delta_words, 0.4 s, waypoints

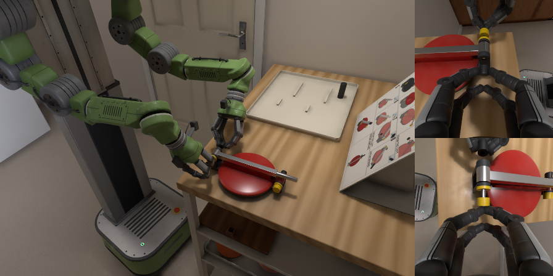R -54 612 579, 40 91 13, 84 -30 -45, 0, tips 18 -4 145, 18 5 145, -18 5 145, -18 -4 145. L 15 619 704, -27 73 -63, -86 10 49, 14, tips 19 15 147, 18 -15 146, -18 -6 146, -18 6 146. Base. Camera 671, -5 64 77, 100 7 0

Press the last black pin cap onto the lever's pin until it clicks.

R right 5 up 1 away 10 tipaway 0t501533474i500455459m500454459r500546458 L left 5 near 10 close 13t500496499i500507498m500506498r500494498 B500499500
